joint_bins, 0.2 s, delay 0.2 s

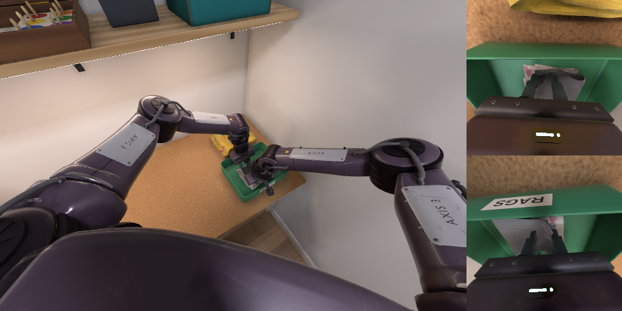R joints 81 10 -121 82 -44 -19 115, 503 14 42, 30 13 -95, -70 71 -12, 30. L joints 81 13 -121 59 -49 15 7, 561 72 42, -2 -19 -98, 70 -71 12, 30. Torso joints 809. Base. Camera 128 19 730, 57 15 -81, 26 -97 0

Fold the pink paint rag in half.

132 132 131 136 124 126 131 77 133 132 130 135 124 127 130 76 128 128 128 128
